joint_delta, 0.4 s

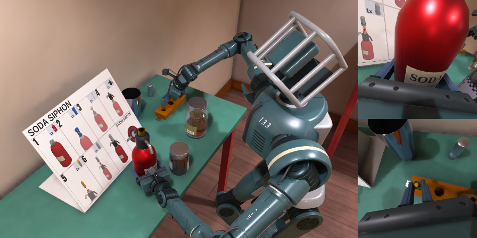R joints 107 88 -120 122 55 -55 -126, 451 -413 912, 57 -10 -82, -16 -99 0, 17. L joints 58 33 -88 90 -139 -6 22, 531 -41 880, 45 -88 -17, -89 -46 0, 93. Torso joints 370. Base. Camera 425 846 1914, -3 -75 -66, -100 4 0

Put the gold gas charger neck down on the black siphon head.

R556501590547613394430492 L502500498500501501502483 B500500500
